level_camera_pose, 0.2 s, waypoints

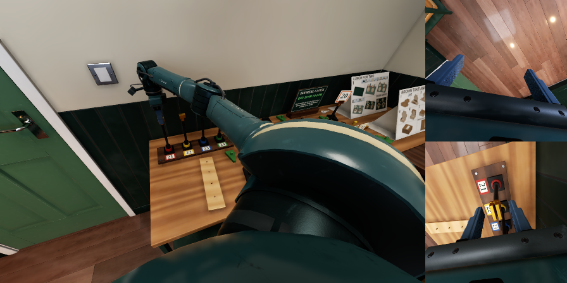R -243 350 583, -1 100 0, -33 0 95, 45. L -473 286 -277, -1 100 0, -50 0 -86, 110. Base. Head -53 40. Camera 571, 0 64 77, 100 0 0
R439587396499600500467500595045 L382571181499600500450500414110 B500500500 E500500

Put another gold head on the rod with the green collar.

R439585396
